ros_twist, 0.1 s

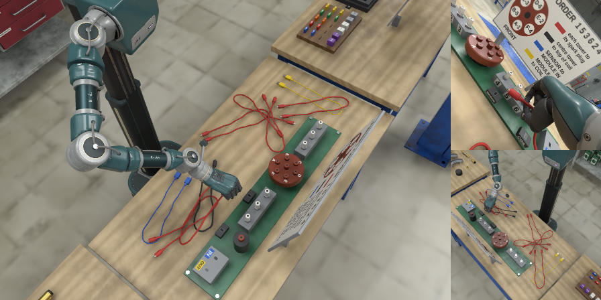R 562 -220 928, 26 -5 -96, 94 25 24, 0, tips 16 41 105, 20 49 107, 6 45 63, -10 44 56, -23 42 50. Base. Camera 889 -722 2181, -30 44 -85, 87 49 -5

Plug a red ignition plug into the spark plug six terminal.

twist: {linear: {x: -0.038, y: 0.030, z: -0.013}, angular: {x: 0.50, y: 0.22, z: -0.40}}
gripper: {position: 0.000}
thumb: {thumb_x: 0.000, thumb_y: 0.000, thumb_z: 0.000}
index: {index_x: 0.000, index_y: 0.000, index_z: 0.000}
middle: {middle_x: 0.000, middle_y: 0.000, middle_z: 0.000}
ring: {ring_x: 0.000, ring_y: 0.000, ring_z: 0.000}
little: {little_x: 0.000, little_y: 0.000, little_z: 0.000}
cmd_vel: {linear: {x: 0.000, y: 0.000}, angular: {z: 0.00}}
